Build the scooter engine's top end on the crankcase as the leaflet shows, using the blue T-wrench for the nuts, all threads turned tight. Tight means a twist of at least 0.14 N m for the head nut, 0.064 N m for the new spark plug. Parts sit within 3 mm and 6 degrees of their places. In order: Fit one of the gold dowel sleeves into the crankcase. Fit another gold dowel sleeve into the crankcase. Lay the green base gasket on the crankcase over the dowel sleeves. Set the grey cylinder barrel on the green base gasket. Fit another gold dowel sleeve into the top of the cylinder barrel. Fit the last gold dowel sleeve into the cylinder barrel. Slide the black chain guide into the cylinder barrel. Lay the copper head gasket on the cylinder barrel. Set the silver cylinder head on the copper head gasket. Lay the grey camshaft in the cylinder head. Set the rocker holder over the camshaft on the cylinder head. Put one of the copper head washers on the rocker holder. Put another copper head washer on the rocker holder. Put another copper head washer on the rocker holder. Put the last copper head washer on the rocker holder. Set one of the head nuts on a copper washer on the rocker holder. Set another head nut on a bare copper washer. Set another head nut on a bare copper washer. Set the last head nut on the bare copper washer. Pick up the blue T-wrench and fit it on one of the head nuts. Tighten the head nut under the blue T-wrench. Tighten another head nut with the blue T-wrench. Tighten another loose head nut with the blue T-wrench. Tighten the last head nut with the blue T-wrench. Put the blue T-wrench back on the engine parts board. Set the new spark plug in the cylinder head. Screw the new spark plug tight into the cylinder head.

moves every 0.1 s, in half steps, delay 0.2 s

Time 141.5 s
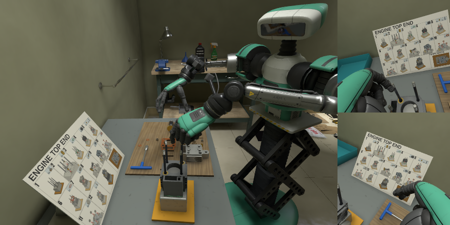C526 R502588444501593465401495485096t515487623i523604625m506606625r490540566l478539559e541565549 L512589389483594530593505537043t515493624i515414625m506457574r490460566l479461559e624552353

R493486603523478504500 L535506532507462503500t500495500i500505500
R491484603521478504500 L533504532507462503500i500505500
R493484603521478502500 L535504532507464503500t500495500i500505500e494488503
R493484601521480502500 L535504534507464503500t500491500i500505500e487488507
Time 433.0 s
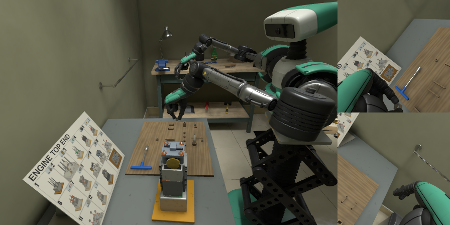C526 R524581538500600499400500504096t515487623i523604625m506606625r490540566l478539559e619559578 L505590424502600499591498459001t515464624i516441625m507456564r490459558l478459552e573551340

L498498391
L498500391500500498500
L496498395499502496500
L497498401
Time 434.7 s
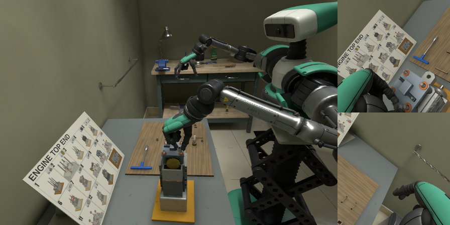C526 R524581538500600499400500504096t515487623i523604625m506606625r490540566l478539559e619559578 L506591380504600497591495459001t515464624i516441625m507456564r490459558l478459552e596561328

L503500504
hold
hold
L500500500500500498500
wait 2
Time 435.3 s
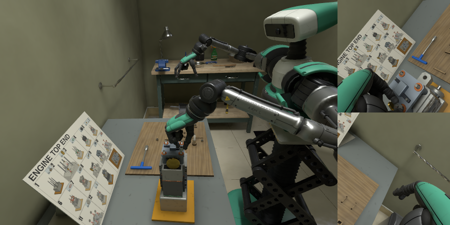C526 R524581538500600499400500504096t515487623i523604625m506606625r490540566l478539559e619559578 L507591382504600497591495459001t515464624i516441625m507456564r490459558l478459552e596561328

hold
L500502500
L498504498
L498506498
L498506498
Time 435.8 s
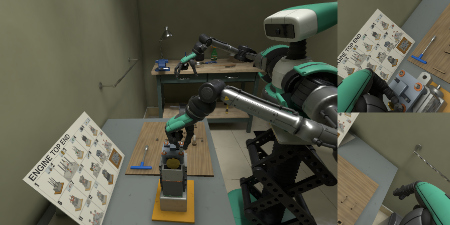C526 R524581538500600499400500504096t515487623i523604625m506606625r490540566l478539559e619559578 L507592382505600497591494459001t515464624i516441625m507456564r490459558l478459552e596561328

L498504498
hold
L500504500t502493498r500499499
L502510500t500496499
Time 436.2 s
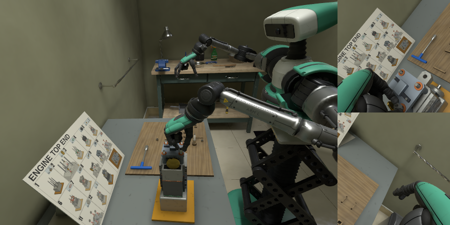C526 R524581538500600499400500504096t515487623i523604625m506606625r490540566l478539559e619559578 L506593381505600497591495459000t516462624i516443625m507456564r490459558l478458552e596561328

L502512500
hold
Lt500501500i500499500m500500502r500500502l501500501
Lt500509501i499493501m500501507r501503504l501501504
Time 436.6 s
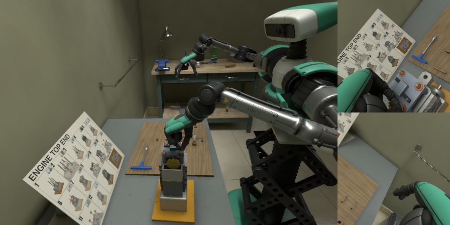C526 R524581538500600499400500504096t515487623i523604625m506606625r490540566l478539559e619559578 L506593381504600497591495459000t515459623i516445624m507456564r490458557l478459552e596561328

Lt500513501i499490501m500501505r500501505l501502506
Lt500515502i499490501r500501503l500501503
Lt500516503m499500502r500500502l500500502
Lt500511502i500498500r500500502l500500502
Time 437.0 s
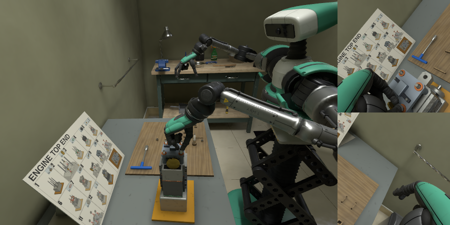C526 R524582538500600499400500504096t515487623i523604625m506606625r490540566l478539559e619559578 L506593381504600497591495459000t515462622i516437625m507457570r490460562l479460557e596561328

Lt500502500m500500502r500500502l500501502
Lt500498500m500500502r500500502
Lt500497500m500500502r500500502
Lt500498500m500500502
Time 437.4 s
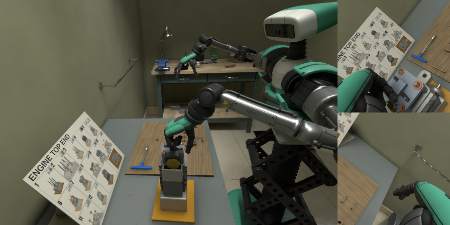C526 R524581538500600499400500504096t515487623i523604625m506606625r490540566l478539559e619559578 L506594381505600497591494459014t515474625i516433625m506457572r490460565l479461559e596561328

Lm500499502
hold
L500496502
L500480502
L499464506
L493466530
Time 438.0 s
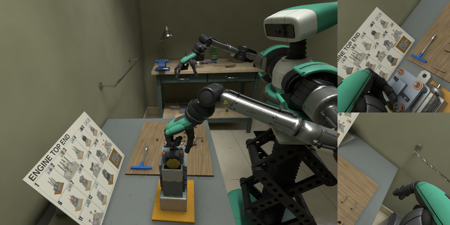C526 R524581538500600499400500504096t515487623i523604625m506606625r490540566l478539559e619559578 L506594381505600497591494459013t515473625i516433625m506456574r490460566l479461559e596561328

L487480559500498502500
L480500585500494502500
Re498500500 L476512598500492502500e436468528
L475518604500492502500
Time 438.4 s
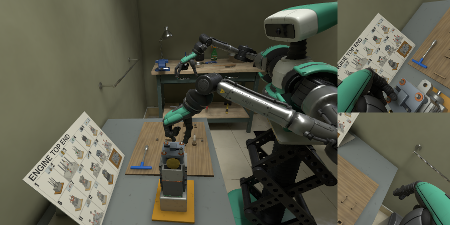C526 R524581538500600500400500504096t515487623i523604625m506606625r490540566l478539559e619559578 L504588390504600497592495460013t515473625i516433625m506456575r490460566l479461559e588557331

L475516603500494502500
L475522604502494502500
L475520604502492502500
L475520603500492502500
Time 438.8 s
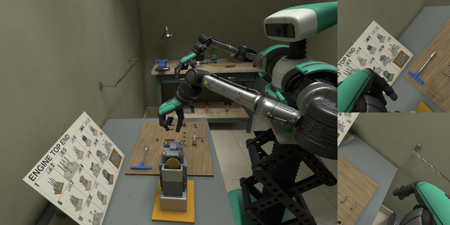C526 R524581538500600500400500504096t515487623i523604625m506606625r490540566l478539559e619559578 L498592413504600498593496465013t515473625i516433625m506456575r490460566l479461559e572551341

L475518603500494502500e433480574
L475518604501494504500e438482579
L475518604501492504500e443486584
L475520603500492502500e448492589
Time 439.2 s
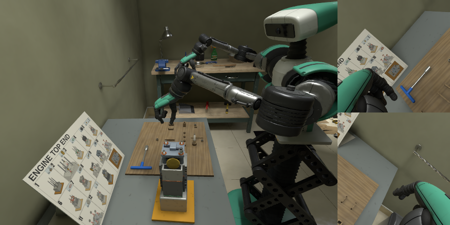C526 R524581538500600500400500504096t515487623i523604625m506606625r490540566l478539559e619559578 L493596435503600498595496469013t515473625i516433625m506456575r490460566l479461559e557547356

L473518603500494502500e453494594
L473520603501494504500
L473518603503492504500
L474524601503492504500
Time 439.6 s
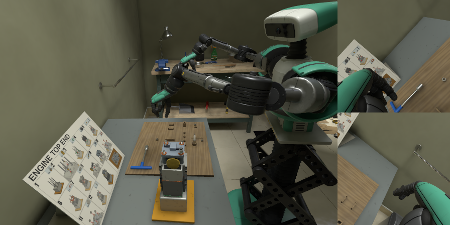C526 R524582538500600500400500504096t515487623i523604625m506606625r490540566l478539559e619560578 L487600458502600499597497474013t515473625i516433625m506456575r490460566l479461559e546546377

L477536596501494504500
L480560577500496502500e490526587
L486584554500496502500
L491600528
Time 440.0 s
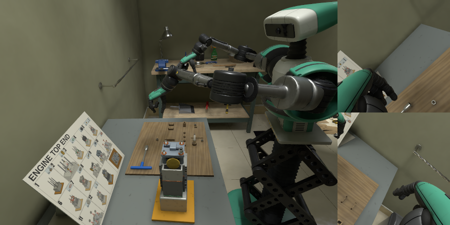C526 R524581538500600500400500504096t515487623i523604625m506606625r490540566l478539559e619559578 L482607480501600499598499479013t515473625i516433625m506456575r490460566l479461559e542550399

L498606509
L500606498e500550512
L499602494e503546514
L499580496e502538512
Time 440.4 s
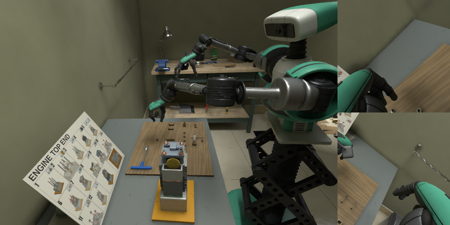C526 R524582538500600499400500504096t515487623i523604625m506606625r490540566l478539559e619559578 L481626486501600499598499480013t515473625i516433625m506456575r490460566l479461559e541559405

L500556498e502528512
L500530498
L500506500
hold
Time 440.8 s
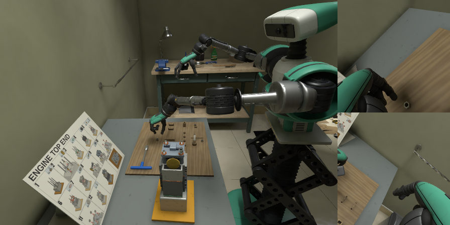C526 R524582538500600499400500504096t515487623i523604625m506606625r490540566l478539559e619560578 L481644485501600500598499480013t515473625i516433625m506456575r490460566l479461559e542567408

hold
hold
hold
L493512503
L487526507500498500500
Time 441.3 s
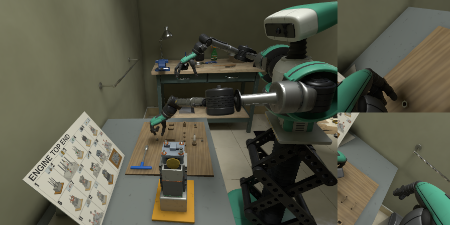C526 R524581538500600499400500504096t515487623i523604625m506606625r490540566l478539559e619559578 L481645485501600500598499480013t515473625i516433625m506456575r490460566l479461559e542567408

L489532506
L494528503
L498522498
L500518498
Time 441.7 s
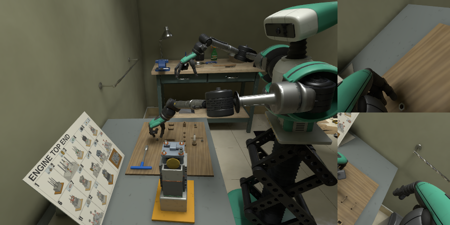C526 R524581538500600499400500504096t515487623i523604625m506606625r490540566l478539559e619559578 L479649486501600500598499481013t515473625i516433625m506456575r490460566l479461559e543571411

L500510500
hold
hold
Lt500497500i500502500
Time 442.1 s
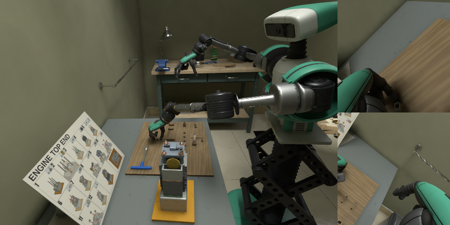C526 R524581538500600499400500504096t515487623i523604625m506606625r490540566l478539559e619559578 L478653486501600500598499481013t515473625i516433625m506456575r490460566l479461559e544573413

Lt500494500i500504500
Li500504500
Lt500495500i500504500
Lt500495500i500504500
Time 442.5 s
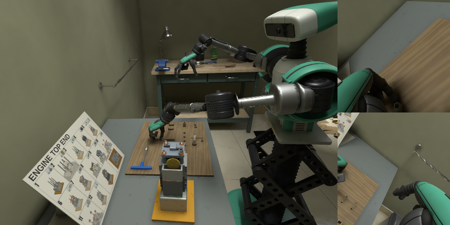C526 R524581538500600499400500504096t515487623i523604625m506606625r490540566l478539559e619559578 L478653486501600500598499481007t515468625i516437625m506456575r490460566l479461559e544573413

Lt500495500i500505500
Lt500495500i501505500
Lt500496499i500503499m500500499
Lt500492497i501507497m500500497r500500497l500499498
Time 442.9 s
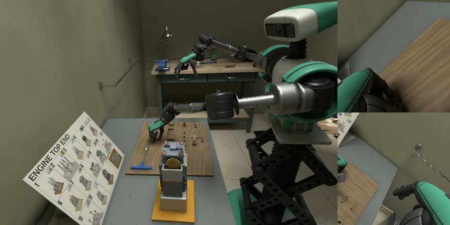C526 R524581538500600499400500504096t515487623i523604625m506606625r490540566l478539559e619559578 L478653486501600500598499481002t515465625i516440626m506456575r490460566l479461559e544573413

Ll501500497
Lt501491497i502509498m500500497r500500497l501499497
Li501509498m500500497r500500497l501499498
Lm500500497r500500497l500500498
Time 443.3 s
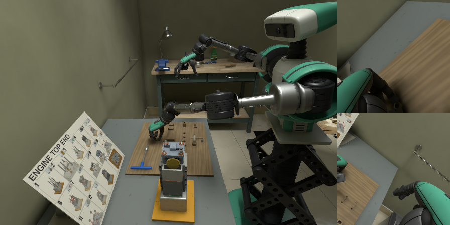C526 R524581538500600499400500504096t515487623i523604625m506606625r490540566l478539559e619559578 L478653486501600500598499481001t515464624i516440625m506456572r490460563l479460556e544573413

Lm500500497r500500497l500500498
hold
Lm500500497r500499498l500499498
L502498500
L502492500
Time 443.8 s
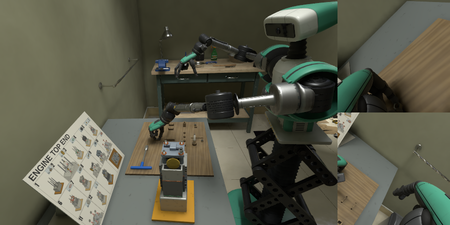C526 R524581538500600499400500504096t515487623i523604625m506606625r490540566l478539559e619559578 L478653486501600500598499481001t515464624i516440626m507456568r490460559l479460554e544573413

L500484500m500500498r499499499
L500472500
L500462500
L500460500
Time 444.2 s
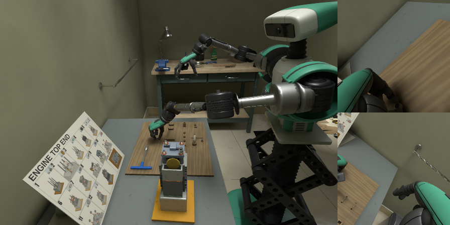C526 R524581538500600499400500504096t515487623i523604625m506606625r490540566l478539559e619559578 L479651486501600500598499481001t515464624i516440626m507456565r490459558l479459553e543572411

L500466500
L500480500
hold
hold
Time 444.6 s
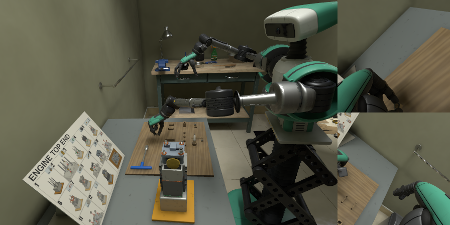C526 R524581538500600499400500504096t515487623i523604625m506606625r490540566l478539559e619559578 L478643486500600500598499481001t515464624i516440626m507456564r490458558l478459552e542568410

hold
Le501514496
Le504534489
L502500500e506548487
Le508552490
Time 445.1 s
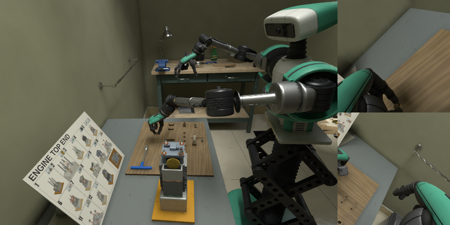C526 R524581538500600499400500504096t515487623i523604625m506606625r490540566l478539559e619559578 L478643486501600500598499481001t515464624i516440626m507456564r490458558l478459552e543572409

Le511552494
L500500502e516550499
Le517550503
Le519548505
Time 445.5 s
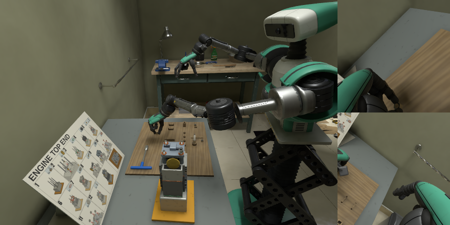C526 R524581538500600499400500504096t515487623i523604625m506606625r490540566l478539559e619560578 L478643486501600500598499481001t515464624i516440626m507456564r490458558l478459552e545583407

Le522548508
Le525546512
L500500502e525544516
L502500502e521534514
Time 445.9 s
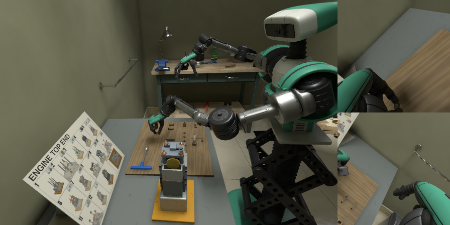C526 R524581538500600499400500504096t515487623i523604625m506606625r490540566l478539559e619559578 L478643486501600500598499482001t515464624i516440626m507456564r490458558l478459552e549593409

Le511518506
hold
hold
hold
